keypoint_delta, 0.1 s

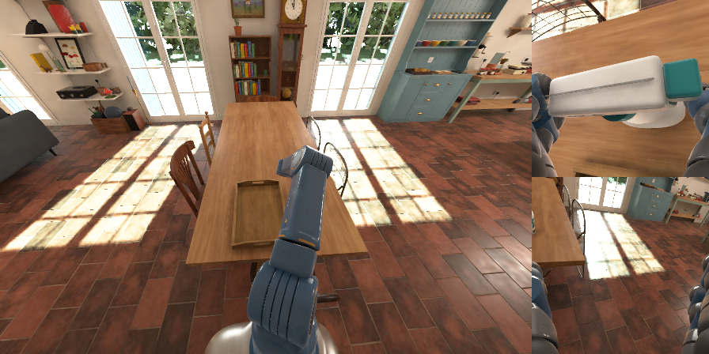R 413 492 -167, 37 7 93, 92 -20 -35, 115, tips 0 -72 116, 15 70 117, -15 70 117. L 232 670 714, 67 66 35, 12 37 -92, 95, tips 0 60 116, 16 -58 118, -15 -58 117. Camera 904, 0 67 74, 100 0 0

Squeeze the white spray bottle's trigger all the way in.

L500500500499499506501501497t500498500i500502500m500503500
